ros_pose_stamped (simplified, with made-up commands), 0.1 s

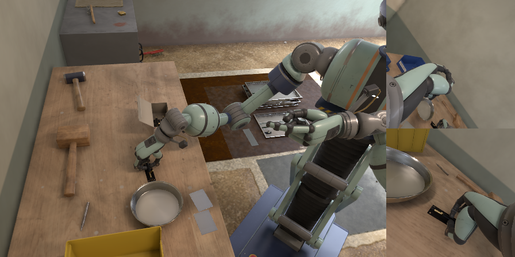R 573 -503 0, 3 -1 -100, 86 -51 3, 0, tips 18 35 106, 20 56 108, 6 44 64, -10 41 56. L 476 -145 403, 12 -99 -8, -99 -12 1, 0, tips 33 -78 94, 29 -110 121, 5 -40 64, -10 -38 59. Camera 1029 9 834, -60 -43 -68, -63 77 6
right_pose: {position: {x: 0.5728, y: -0.5030, z: 0.0003}, orientation: {x: 0.869, y: 0.495, z: 0.009, w: 0.010}}
right_gripper: {position: 0.0000}
right_thumb: {thumb_x: 0.0177, thumb_y: 0.0351, thumb_z: 0.1060}
right_index: {index_x: 0.0197, index_y: 0.0560, index_z: 0.1081}
right_middle: {middle_x: 0.0062, middle_y: 0.0436, middle_z: 0.0641}
right_ring: {ring_x: -0.0100, ring_y: 0.0414, ring_z: 0.0564}
left_pose: {position: {x: 0.4760, y: -0.1452, z: 0.4031}, orientation: {x: 0.549, y: -0.486, z: 0.507, w: 0.453}}
left_gripper: {position: 0.0000}
left_thumb: {thumb_x: 0.0327, thumb_y: -0.0781, thumb_z: 0.0942}
left_index: {index_x: 0.0286, index_y: -0.1096, index_z: 0.1209}
left_middle: {middle_x: 0.0053, middle_y: -0.0405, middle_z: 0.0639}
left_ring: {ring_x: -0.0102, ring_y: -0.0378, ring_z: 0.0589}

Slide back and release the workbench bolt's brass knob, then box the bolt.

right_pose: {position: {x: 0.5513, y: -0.4900, z: 0.0024}, orientation: {x: 0.799, y: 0.601, z: 0.006, w: 0.007}}
right_thumb: {thumb_x: 0.0188, thumb_y: 0.0440, thumb_z: 0.1016}
right_index: {index_x: 0.0205, index_y: 0.0478, index_z: 0.1035}
right_middle: {middle_x: 0.0062, middle_y: 0.0445, middle_z: 0.0628}
right_ring: {ring_x: -0.0100, ring_y: 0.0413, ring_z: 0.0564}
left_pose: {position: {x: 0.4792, y: -0.1655, z: 0.3664}, orientation: {x: 0.546, y: -0.549, z: 0.460, w: 0.435}}
left_thumb: {thumb_x: 0.0326, thumb_y: -0.0782, thumb_z: 0.0946}
left_index: {index_x: 0.0286, index_y: -0.1097, index_z: 0.1209}
left_middle: {middle_x: 0.0052, middle_y: -0.0402, middle_z: 0.0644}
left_ring: {ring_x: -0.0101, ring_y: -0.0370, ring_z: 0.0594}
